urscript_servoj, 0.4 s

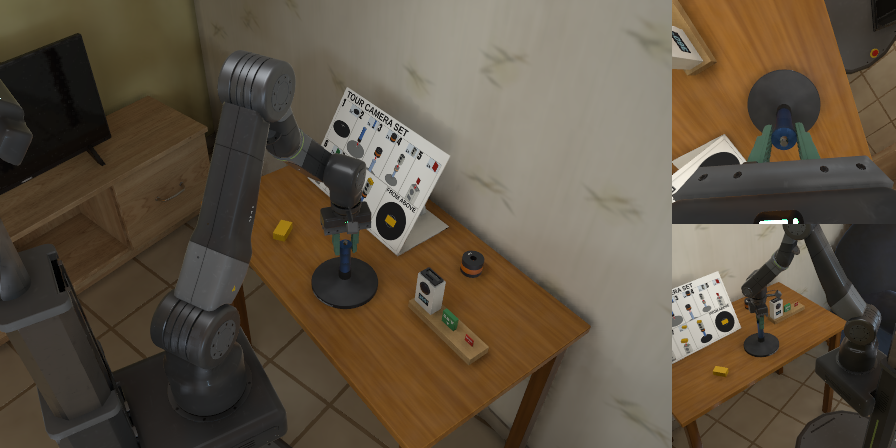R joints -34 42 96 0 42 138, 477 199 127, 0 0 -100, -97 26 0, 31. Torso joints 440. Base. Camera -45 -709 1165, 35 65 -68, 88 -48 0
servoj([-0.5858, 0.7370, 1.6702, -0.0002, 0.7350, 2.4146])
rq_move(182)
set_torso([0.440])
set_base([0.000, 0.000, 0.0000])

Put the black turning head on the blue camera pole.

servoj([-0.5862, 0.7371, 1.6712, -0.0004, 0.7343, 2.4234])
rq_move(141)
set_base([0.000, 0.000, -0.0001])
